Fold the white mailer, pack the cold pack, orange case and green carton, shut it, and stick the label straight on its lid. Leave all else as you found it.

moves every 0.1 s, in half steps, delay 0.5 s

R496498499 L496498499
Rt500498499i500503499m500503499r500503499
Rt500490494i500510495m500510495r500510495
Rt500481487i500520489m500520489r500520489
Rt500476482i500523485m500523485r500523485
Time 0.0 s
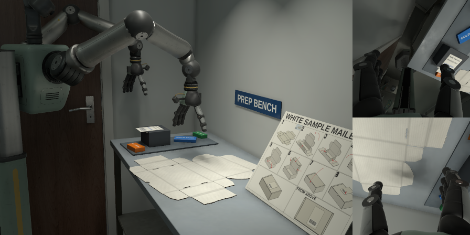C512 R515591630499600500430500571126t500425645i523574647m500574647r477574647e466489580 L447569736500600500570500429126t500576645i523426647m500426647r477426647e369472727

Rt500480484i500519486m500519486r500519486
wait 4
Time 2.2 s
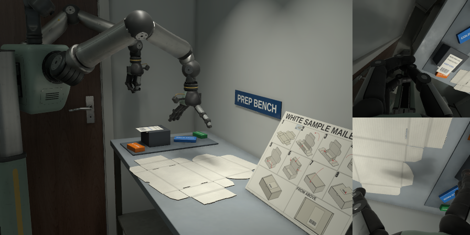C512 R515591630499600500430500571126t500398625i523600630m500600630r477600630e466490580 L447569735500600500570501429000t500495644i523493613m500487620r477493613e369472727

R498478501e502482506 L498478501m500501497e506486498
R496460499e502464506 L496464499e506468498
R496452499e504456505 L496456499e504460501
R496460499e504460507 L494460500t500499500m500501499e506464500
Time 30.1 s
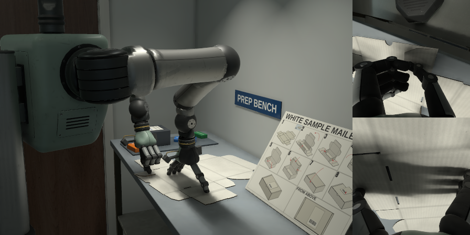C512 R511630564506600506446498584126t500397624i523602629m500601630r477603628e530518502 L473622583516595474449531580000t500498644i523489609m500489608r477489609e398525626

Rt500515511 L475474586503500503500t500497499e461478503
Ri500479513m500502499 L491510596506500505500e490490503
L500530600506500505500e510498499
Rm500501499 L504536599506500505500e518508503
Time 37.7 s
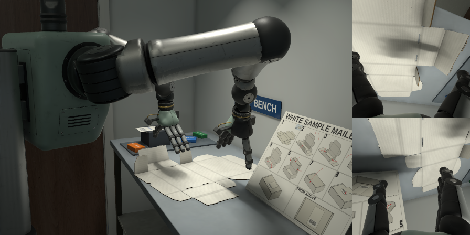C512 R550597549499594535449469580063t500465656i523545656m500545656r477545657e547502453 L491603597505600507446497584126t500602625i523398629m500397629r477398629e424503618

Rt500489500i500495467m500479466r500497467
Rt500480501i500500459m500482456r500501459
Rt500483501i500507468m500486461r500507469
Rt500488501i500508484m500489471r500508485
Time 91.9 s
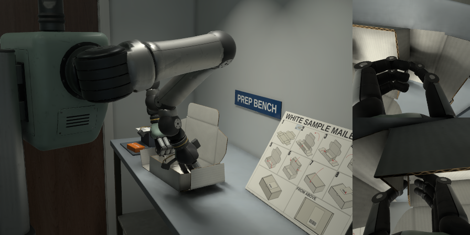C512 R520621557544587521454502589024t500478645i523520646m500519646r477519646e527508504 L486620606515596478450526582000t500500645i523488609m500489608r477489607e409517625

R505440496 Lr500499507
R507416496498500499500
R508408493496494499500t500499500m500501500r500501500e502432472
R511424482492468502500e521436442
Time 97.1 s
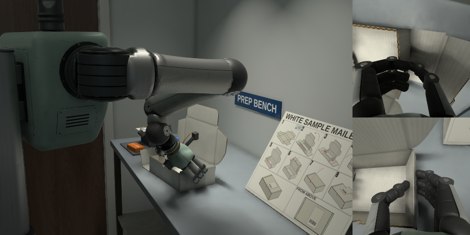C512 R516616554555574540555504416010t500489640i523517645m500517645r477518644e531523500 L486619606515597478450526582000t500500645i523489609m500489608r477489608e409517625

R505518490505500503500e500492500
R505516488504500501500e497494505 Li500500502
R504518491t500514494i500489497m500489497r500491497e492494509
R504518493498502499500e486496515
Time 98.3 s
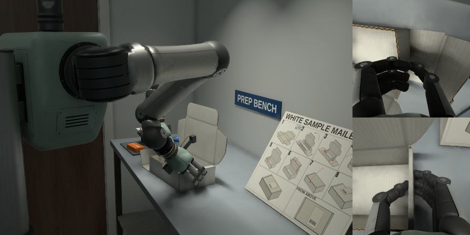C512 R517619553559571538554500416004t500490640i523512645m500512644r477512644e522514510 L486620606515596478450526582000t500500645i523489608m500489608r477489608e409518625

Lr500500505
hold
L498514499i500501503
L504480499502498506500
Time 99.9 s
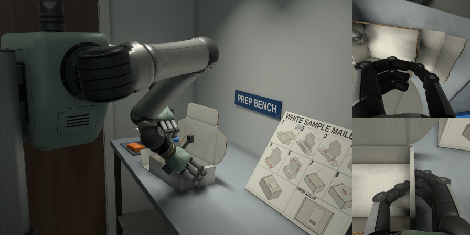C512 R517619553562571533554492416003t500491640i523513645m500512645r477510644e517512515 L489602603513597479448525582000t500500645i523489609m500489608r477489608e409509624

hold
hold
Lt500501501i500500501m500500501r500500501
Lt500515506i500495515m500495515r500495515
Lt500540508i500475534m500475534r500475534
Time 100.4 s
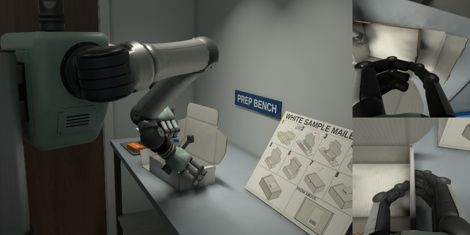C512 R517619553562571533554492416003t500491640i523513645m500512645r477510644e517512515 L489602603513597479448525582000t500500645i523489609m500489608r477489608e409508624

Lt500558504i500450536m500450536r500450536
Lt500557497i500448522m500448522r500448522
Lt500540494
Lt500527492
Li500492498m500492498r500492498
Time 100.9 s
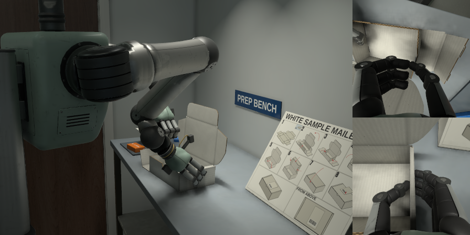C512 R517619553562571533554492416003t500491640i523513645m500512645r477510644e517512515 L489602603513597479448525582013t500513650i523482626m500482626r477482625e409509624

hold
Rt500513495i500490497m500491497r500495498 L511500488502500501500r500496499
R504514493503500503500t500509497i500492497m500493498r500497499 L537500456507500504500
R504514493506500507500t500507498i500493498m500494499r500498500 L564500425512500507500
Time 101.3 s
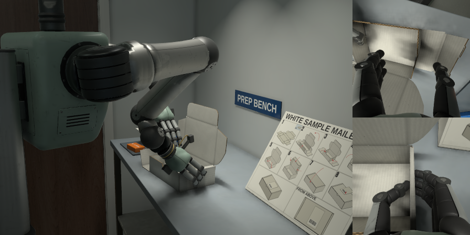C512 R517619553562571533554492416003t500491640i523513645m500512645r477510644e517512515 L489602603513597479448525582119t500568648i523431648m500431648r477432648e409509624

R506512492509502510500t500505499i500494498m500495499r500499500 L574498412513500509500e609488453
R507508494509502508500t500504499i500495499m500496499 L574498412513500509500e610486443
R505504494508500506500t500504499i500497499m500497499 L570498413513500509500
R505504494508500506500t500504499i500498500r500499500 L561506424512500507500
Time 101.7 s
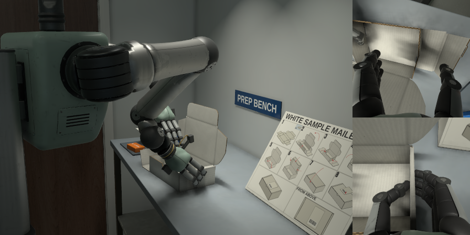C512 R517619553561571535554494416004t500490641i523513645m500512645r477511644e517512514 L494602597511598482447521582126t500575645i523427647m500426647r477426646e414508622

Rt500505499m500496499r500497500 L539524449
Rr500497500 L517538478502500501500
Rm500497499 L500538500
Rt500506498m500497500 L493530506
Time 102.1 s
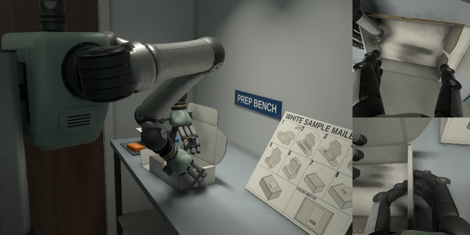C512 R517620553557572539554502416005t500489642i523512645m500512645r477512645e521512511 L508602581505599491446511584126t500576645i523426647m500426646r477426646e438506610

Rt500506498 L493528506
R503502497502502499500m500496499r500496499 L492536507r500502501
Ri500497500 L492540509i500504502m500504502
R504502499500500500500 L490546509m500508504r500508504
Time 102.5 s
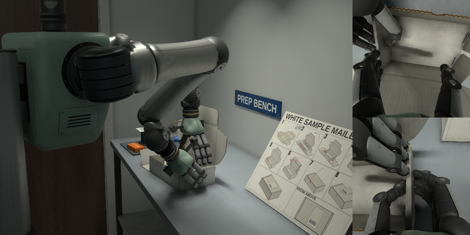C512 R517620552556572541554505416005t500489642i523512645m500512645r477512645e522512510 L513609575503600494446507584126t500576645i523426646m500426646r477426646e447510604

Ri500495499 L489552512i500511505m500511505r500512505
Rm500495498 L487552512i500515507m500515507r500516507
Rr500497499 L487548512i500520509m500520509r500520509
Ri500494498 L488542508518496513500i500524510m500524510r500524510
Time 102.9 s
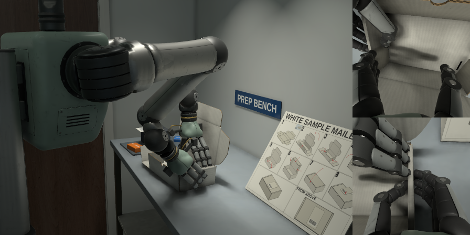C512 R517620552556572541554506416005t500489642i523514646m500513646r477512646e522512510 L513612576507599489448513584126t500576645i523417642m500417642r477417642e444513607

Rm500495499 Li500527511m500527511r500528511
Li500530511m500529511r500530511
Li500531511m500531511r500532511
Rt500506497i500496499 Li500532511m500532510r500532511
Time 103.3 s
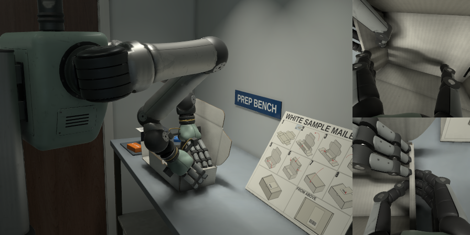C512 R517621552556571541554505416005t500489643i523514647m500513646r477512645e523512509 L513614577510598485449518584126t500576645i523412640m500412640r477412640e441516609

L488548508i500532510m500532509r500532510
Rt500508497r500496499 L485560513i500532510m500531509r500532509e549510461
L480568518i500532509m500532509r500532509e546512466
Li500533510m500533509r500533509
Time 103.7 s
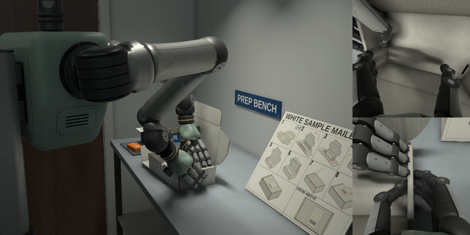C512 R517621552556572541554506416006t500489643i523512646m500512646r477512646e523512509 L513613577511598484449519584126t500576645i523417642m500417643r477418643e440516610

L480564516i500535510m500535509r500535509
Li500537510m500536510r500536509
Rt500510496i500498500 Li500539510m500538510r500537509
Li500540510m500539510r500539509
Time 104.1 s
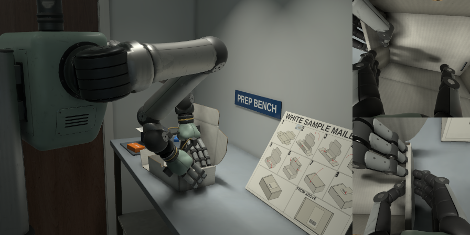C512 R516621552556571541555506416006t500488643i523512646m500512646r477512646e523512509 L513614577513598482450522584126t500576645i523420644m500420644r477420644e439515611

Li500541510m500540510r500539509
Li500542509m500541509r500540509
Li500542509m500541509r500540509
L480560516i500543509m500541509r500540509
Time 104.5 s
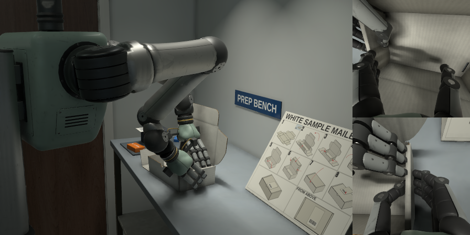C512 R516621552556572541554506416006t500488644i523511646m500511646r477512646e523512509 L513614577513597481450523584126t500576645i523420644m500420644r477420644e438516611

L480552516i500543508m500542508r500541508
Rt500507497i500499500m500498500r500497500 L482548516i500543508
Rt500502499i500499500m500499500r500499500 L480550516i500543507m500541507
Rt500499500i500501500m500501500r500501500 Li500541507r500538507
hold
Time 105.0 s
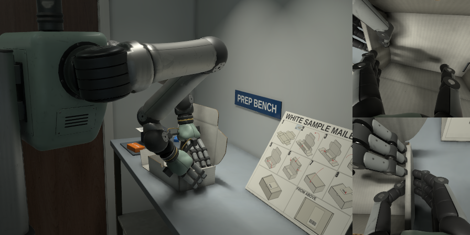C512 R516621552556572541554506416006t500488644i523511647m500511646r477512646e523512509 L513614577513597481450523584126t500576645i523422645m500423645r477423645e438516611

Ri500502500m500502500r500502500 Lm500537506r500536506
Rt500500499i500502500m500502500r500502500 L478556523r500535506
Rt500497499i500504500m500504500r500504500 Li500538506m500536506r500534506
Rt500493500i500509500m500508500r500508500 Lm500535506
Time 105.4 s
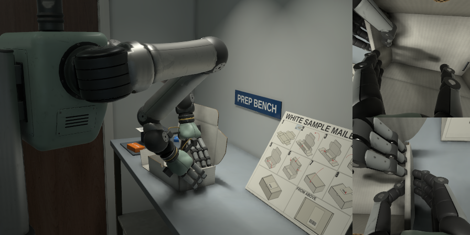C512 R517621552556572541554506416008t500486644i523511647m500511646r477512646e523512509 L514612576512598482450522584126t500576645i523427647m500428647r477428648e440515610

Rt500488500i500511500m500511500r500511500 Li500537506r500533505
Rt500486500i500513500m500512500r500513501 Lm500534506r500532505
Rt500487500i500512500m500513500r500513501
Rt500488500i500512500m500512500r500513500 Li500536506r500531505
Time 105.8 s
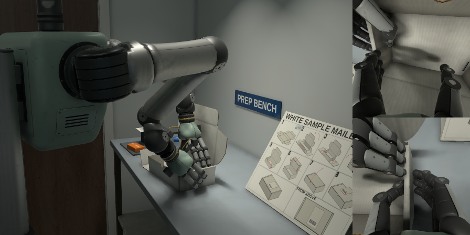C512 R517621552556572541554506416011t500484645i523513647m500513646r477513646e523512509 L514612576512598482450521584126t500576645i523428647m500428647r477429648e440515610

Rt500489500i500511500m500511500r500511500 Lm500533506
Rr500507500 Lr500530505
Li500535507m500532506r500529506
Rm500502500 Lr500510502
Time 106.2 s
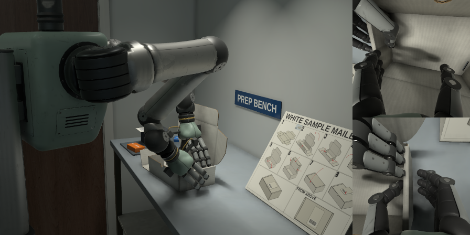C512 R517621551556572541554505416038t500471644i523527647m500527646r477527647e523512509 L514612576512598482450521584126t500576645i523428647m500428647r477429648e440515610

L485540513i500540508r500480496
L495500497m500539508r500474494
R500494500t500498500i500503500m500503500r500503500 L495462491t500497500i500522505m500521505r500485494
R494474493t500494500i500506500m500506500r500507500 L486436496519498509500t500494500i500498497m500496497r500499497
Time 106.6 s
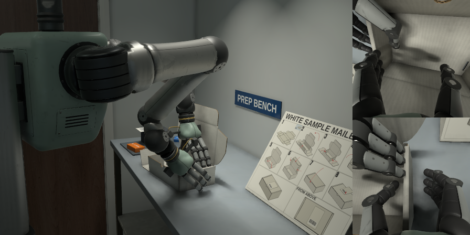C512 R517621552556572541554505416057t500462645i523537647m500536646r477537647e523512509 L513613576511598483449521584126t500576645i523424646m500425646r477447652e440515610

R488454487t500491500i500509500m500509500r500510500 L463426517509500504500t500491500i500485494m500486494r500507498
R480448483t500489500i500511500m500511500r500511500e483448505 L439444547t500489500i500493496m500494496r500509500e447460532
R479448485t500488500i500512500m500512500r500511500e470434513 L431462570502500499500t500488500i500502498m500502498r500510500e432470539
R482452487t500488500i500512500m500512500r500511500e466434512 L432474580t500488500i500507499m500507499r500510500e426480538
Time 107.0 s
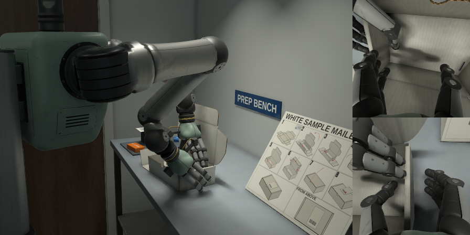C512 R517621552556572541554505416060t500460644i523538647m500538646r477538647e523512509 L512612577507599487447514583110t500576645i523449653m500448652r477434649e443512607

R488458487499502502500t500487500i500511500m500512500r500511500e471440502 L436480581498500501500t500489500i500509500m500509500r500511500
R492464486500510508500t500487500i500511500m500511500r500511500e490452488 L443484575498500499500t500492500i500510500m500511500r500511500
R494466485503524518500t500490501i500511500m500511500r500511500 L446488566498500499500t500493500i500511500m500511500r500511500
R499474484507546538500t500489500i500510500m500510500r500510500 L451496554495500497500t500494500i500511500m500511500r500512500
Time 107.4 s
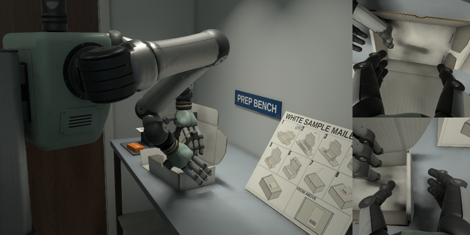C512 R515611550556572541554506416079t500451645i523548647m500548647r477549647e519501511 L504599584505600493447509584108t500565645i523439647m500439647r477440647e432503614

R506480486509566554500t500488500i500508500m500507500r500508500 L457502544492500494500t500493500i500511500m500511500r500512500
R511484486509574560500t500491500i500506500m500506500r500506500 L460504541490500495500t500492500i500511500m500512500r500512500
R511486486509574560500m500504500 L462504540490500495500t500491500i500511500m500512500r500512500
R511486486512574561500 L460504541490500495500t500491500i500512500m500512500r500511500
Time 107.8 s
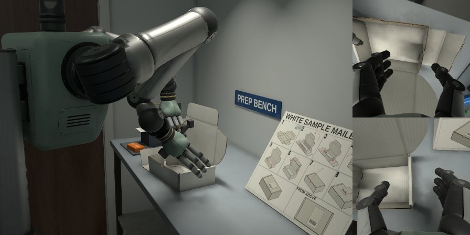C512 R513602548555574538549508413107t500437645i523562647m500562647r477562647e516489509 L491595601506599491447511584086t500554645i523450647m500450647r477453647e415501621

R510486485512574561500e560526397 L458504541492500494500t500491500i500512500m500512500r500505500
R510488483511572559500e551532398 L459504539492500494500t500490500i500506500m500505500r500505500
R509488487510574557500e543542404 L461504536492500494500t500489500i500505500m500505500
R508494493508580550500e533546426 L466506533492498494500t500488500
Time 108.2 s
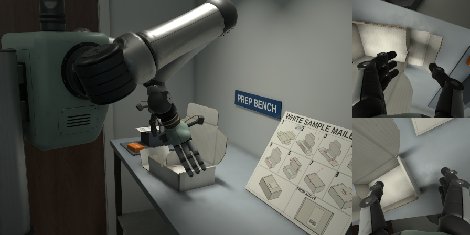C512 R513598545537590520497523403126t500425645i523573647m500573647r477573647e531488489 L481595611510598485447518583065t500547645i523463647m500464647r477467647e401504625

R506498505505584538500e519538459 L476508526492500494500t500498499i500503499r500502499
R500506521500590521500 L484512515493500496500t500498500i500501500m500501500r500500499
R495514533494594508500 L492514507493500496500t500497500
R495516539490594501500 L497516503493500496500t500497499i500501499m500501499r500500501
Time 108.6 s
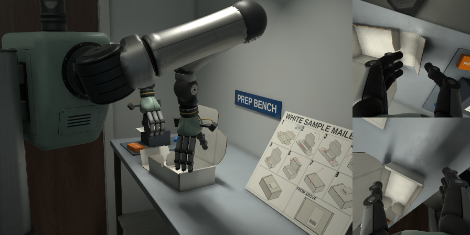C512 R515596542500599517430512429126t500424645i523574647m500574647r477574647e543495467 L472596621515596477448527581042t500535646i523475647m500475647r477476647e390507626

R495514539488594501500e477508584 L497518503493500496500t500493498i500503499m500503499r500503500
R495514539488596501500e469506588 L498516501493500496500t500497500i500500499m500499500r500500501
R494516537489596499500e462500590 L498514499494500495500t500498500i500501500m500500501r500501500
R494516537489596499500e452488591 L498514499494500495500i500498501m500498501r500498500
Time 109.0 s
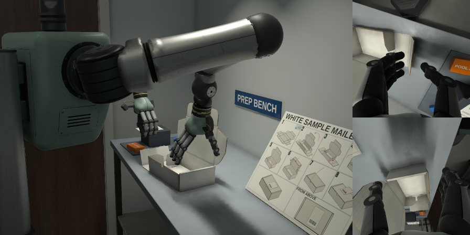C512 R516596545494598521402498480126t500424645i523574647m500574647r477574647e545501466 L468598625518594472449533579036t500530645i523477647m500477647r477478646e385509626

R497512532490584501500e453486576 L498512499494500495500t500499500i500499501m500499500r500499500
R497504520494550502500e471494544
R499500502 L499500496
L500498494500500500500
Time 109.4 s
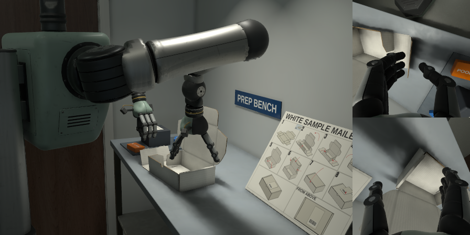C512 R515600554505599512413499549126t500424645i523574647m500574647r477574647e538502485 L468602626521592466450540577030t500525645i523478646m500478646r477478647e385512627

hold
hold
hold
L498498501
